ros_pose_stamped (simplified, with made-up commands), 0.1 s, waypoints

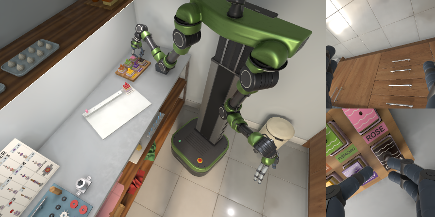R 95 -741 119, -7 -2 -100, -98 18 7, 21, tips 0 -20 146, 12 18 147, -12 19 147. L 174 520 95, 21 37 -90, -97 16 -16, 126, tips 0 75 145, 12 -74 147, -12 -74 147. Base. Camera 773 397 1119, -37 -46 -81, -75 66 -3
right_pose: {position: {x: 0.0951, y: -0.7407, z: 0.1193}, orientation: {x: 0.640, y: -0.767, z: -0.015, w: 0.034}}
right_gripper: {position: 0.0212}
right_thumb: {thumb_x: 0.0000, thumb_y: -0.0198, thumb_z: 0.1459}
right_index: {index_x: 0.0115, index_y: 0.0184, index_z: 0.1467}
right_middle: {middle_x: -0.0115, middle_y: 0.0186, middle_z: 0.1470}
left_pose: {position: {x: 0.1735, y: 0.5198, z: 0.0949}, orientation: {x: -0.643, y: 0.734, z: 0.072, w: 0.207}}
left_gripper: {position: 0.1261}
left_thumb: {thumb_x: 0.0000, thumb_y: 0.0752, thumb_z: 0.1454}
left_index: {index_x: 0.0115, index_y: -0.0741, index_z: 0.1465}
left_middle: {middle_x: -0.0115, middle_y: -0.0741, middle_z: 0.1465}
base: {forward: 0.0000, left: 0.0000, turn_left: 0.000}

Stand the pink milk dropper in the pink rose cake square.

right_pose: {position: {x: 0.1312, y: -0.7298, z: 0.1333}, orientation: {x: 0.640, y: -0.767, z: -0.014, w: 0.028}}
right_gripper: {position: 0.0201}
right_thumb: {thumb_x: 0.0000, thumb_y: -0.0191, thumb_z: 0.1458}
right_index: {index_x: 0.0115, index_y: 0.0185, index_z: 0.1467}
right_middle: {middle_x: -0.0115, middle_y: 0.0184, middle_z: 0.1469}
left_pose: {position: {x: 0.1747, y: 0.5206, z: 0.0948}, orientation: {x: -0.643, y: 0.734, z: 0.072, w: 0.206}}
base: {forward: -0.0001, left: -0.0001, turn_left: 0.001}
